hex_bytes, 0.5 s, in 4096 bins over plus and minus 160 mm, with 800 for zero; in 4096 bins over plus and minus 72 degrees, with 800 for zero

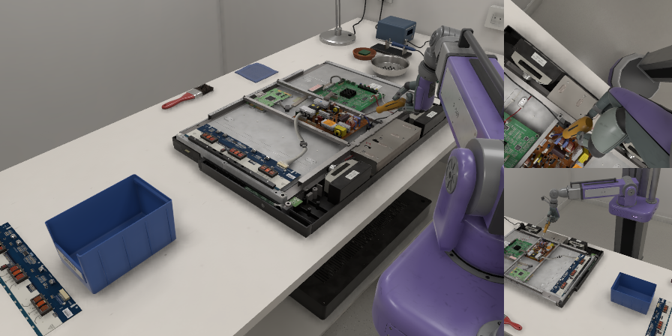R 403 625 1135, -57 59 57, 41 81 -42, 3, tips 15 29 122, 16 61 122, 7 33 70, -8 29 64, -18 31 57. Camera 1596, -1 59 80, 100 2 0

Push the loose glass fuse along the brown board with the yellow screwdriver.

8057F180C800800800FFF8168027FF800800800800800800800800800800800800
